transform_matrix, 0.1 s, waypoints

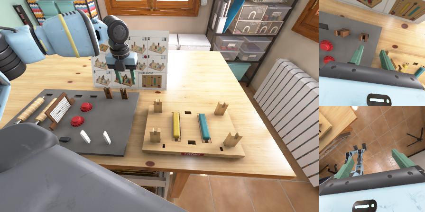R 326 -378 270, 0 0 -100, 0 -100 0, 110. L 543 365 133, 5 2 -100, 35 -94 0, 48. Base. Head 24 45. Camera 145 33 472, 65 29 -71, 40 -91 0
right matrix: 1.000 0.001 0.000 0.326 0.001 -1.000 0.001 -0.378 0.000 -0.001 -1.000 0.270; gripper: 0.110
left matrix: 0.937 0.346 0.055 0.543 0.346 -0.938 0.015 0.365 0.056 0.005 -0.998 0.133; gripper: 0.048
base: 0.000 0.000 0.000
head: 0.416 0.784

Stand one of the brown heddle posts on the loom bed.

right matrix: 1.000 0.000 0.000 0.326 0.000 -1.000 -0.001 -0.377 0.000 0.001 -1.000 0.270
left matrix: 0.938 0.346 0.002 0.548 0.346 -0.938 0.005 0.400 0.003 -0.004 -1.000 0.103
head: 0.413 0.784
